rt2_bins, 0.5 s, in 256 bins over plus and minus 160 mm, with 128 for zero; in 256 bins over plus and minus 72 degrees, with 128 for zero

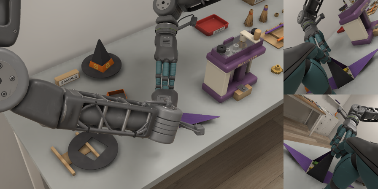R 80 -85 86, -27 16 -95, -83 47 32, 96, tips 15 -12 123, 21 104 124, 4 106 125, -13 107 122. L -41 -20 87, 26 -16 -95, -83 47 -31, 96, tips 15 12 123, 21 -101 126, 4 -106 125, -12 -107 122. Base. Camera -629 335 826, 65 -31 -69, -43 -90 0

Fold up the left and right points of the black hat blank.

0 134 125 128 128 128 128 0 128 128 128 127 125 129 128 128 128 128 128 128 123 131 128 128 128 128 0 128 128 128 128 125 127 128 128 128 128 128 128 128 128 128
